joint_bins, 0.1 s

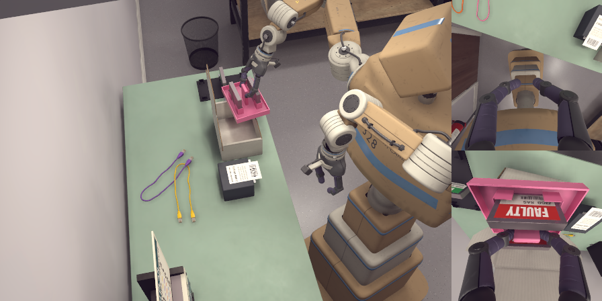R joints 74 125 -71 136 -62 -1 26, 223 -549 211, 44 -9 -89, 20 98 0, 37, tips 0 -27 145, 0 27 146. L joints 134 -12 -96 88 -74 43 -76, 283 -22 324, 0 0 -100, 0 -100 0, 20, tips 0 19 146, 0 -18 146. Torso joints 553. Base. Camera 787 437 1354, -26 -55 -80, -86 50 -7

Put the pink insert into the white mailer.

123 113 124 131 129 107 149 46 128 128 128 128 128 128 128 128 128 128 128 128 128 40 128 128 128 128 128 128 128 128 128 128
